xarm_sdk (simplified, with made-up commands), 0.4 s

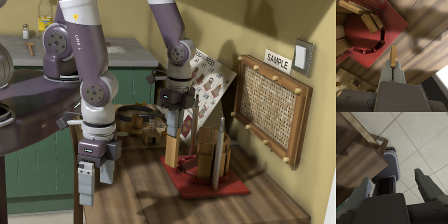R 312 -160 142, 0 0 -100, 0 -100 0, 94. L 393 178 167, -1 1 -100, -47 -88 0, 7. Base. Camera 653 -962 624, -23 92 -33, 96 26 7
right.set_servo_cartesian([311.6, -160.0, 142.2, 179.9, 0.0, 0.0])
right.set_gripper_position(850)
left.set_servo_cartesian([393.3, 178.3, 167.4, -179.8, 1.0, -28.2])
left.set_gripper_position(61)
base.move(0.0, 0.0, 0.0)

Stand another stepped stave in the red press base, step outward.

right.set_servo_cartesian([311.9, -159.3, 142.2, 179.9, 0.1, 0.0])
left.set_servo_cartesian([444.1, 200.6, 153.7, -179.8, 0.4, -23.9])
left.set_gripper_position(0)
base.move(0.2, -0.1, 0.0)
